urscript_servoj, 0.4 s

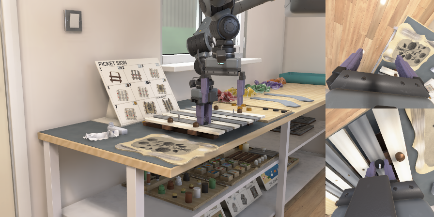R joints 69 1 -112 82 -65 -18 30, 366 31 54, 0 0 -100, 64 77 0, 27. L joints 93 68 -125 134 -65 -21 51, 278 305 182, 0 0 -100, 98 -18 0, 94. Torso joints 595. Base. Camera 195 1369 354, 24 -95 -19, -97 -24 0
servoj([1.2051, 0.0233, -1.9596, 1.4232, -1.1284, -0.3057, 0.5233]) # right
rq_move(183) # right
servoj([1.6259, 1.1863, -2.1813, 2.3462, -1.1366, -0.3635, 0.8958]) # left
rq_move(0) # left
set_torso([0.595])
set_base([0.000, 0.000, 0.0000])

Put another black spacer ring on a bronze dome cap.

rq_move(142) # right
set_base([0.000, 0.000, -0.0001])
